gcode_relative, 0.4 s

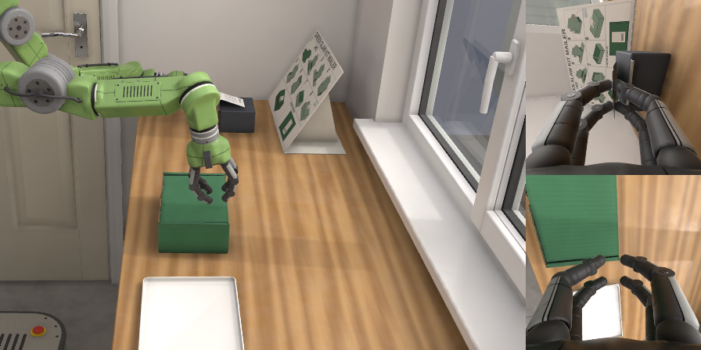R 657 -238 162, 20 13 -97, 98 -2 20, 20, tips 19 -18 147, 18 18 146, -18 18 147, -18 -18 146. L 650 492 107, 98 1 -20, -20 0 -98, 0, tips 18 5 147, 18 -9 147, -18 -6 147, -18 8 147. Base. Camera 607 -1648 954, 9 88 -47, 100 -7 7

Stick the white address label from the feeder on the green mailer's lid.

T1 G91 G1 X0.0 Y0.0 Z0.0 A0.0 B0.0 C0.0 S20.3
T2 G91 G1 X-32.8 Y-0.4 Z43.7 A-0.1 B3.8 C0.1 S0.0
T2 M100 (thumb) 0.0 -10.5 -5.7
T2 M100 (index) 0.0 17.7 -7.1
T2 M100 (middle) 0.0 17.3 -7.4
T2 M100 (ring) 0.0 -10.9 -6.8
